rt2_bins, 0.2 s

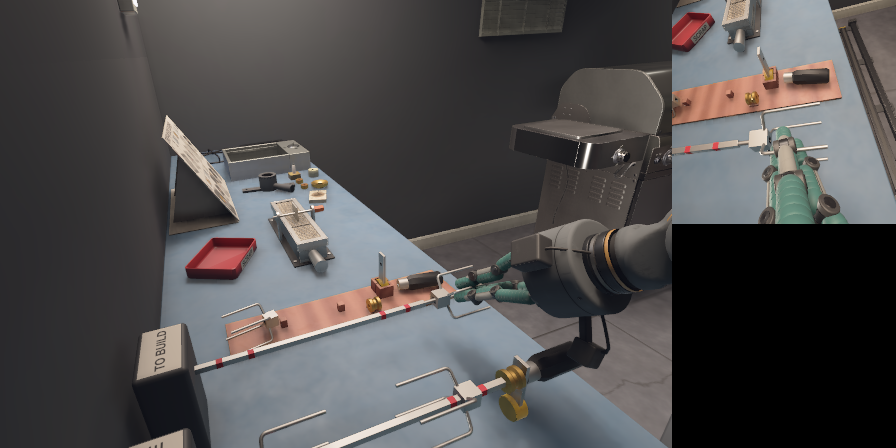R 438 -222 112, 18 -78 -60, -85 -43 30, 7. Base. Camera 771 155 448, -31 -85 -42, -93 36 -5

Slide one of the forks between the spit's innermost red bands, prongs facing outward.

0 132 127 128 128 128 128 255 128 128 128
